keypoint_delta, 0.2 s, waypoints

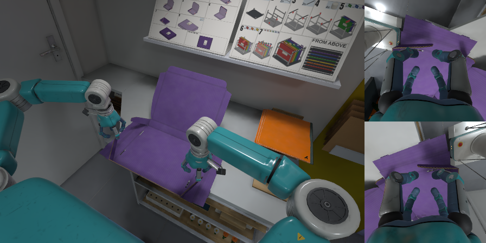R 84 568 375, 4 99 9, -100 4 -1, 40, tips 0 -26 123, 26 0 123, 0 27 123, -27 0 123. L -256 568 546, 4 100 9, -59 -5 80, 41, tips 0 27 123, 26 0 123, 0 -27 123, -27 0 123. Base. Camera 678, 4 67 74, 100 -6 0

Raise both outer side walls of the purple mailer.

R501499500504499501495500501t500501500i500500500m500500500r500500500 L501498500502501496497500503t500500500i500500500m500500499r500500500 B500500500
